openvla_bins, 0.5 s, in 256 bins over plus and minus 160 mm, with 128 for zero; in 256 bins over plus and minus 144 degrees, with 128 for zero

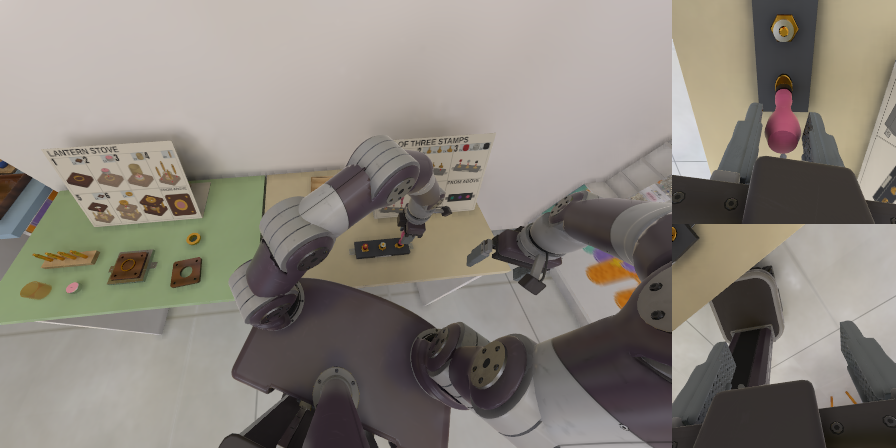R 373 101 527, 1 49 87, 94 28 -17, 94. L 236 37 763, 1 50 87, 7 -86 50, 37. Base. Camera 783, 0 -50 -87

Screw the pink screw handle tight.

128 128 128 128 128 128 255 128 128 128 128 128 127 51 128 128 128
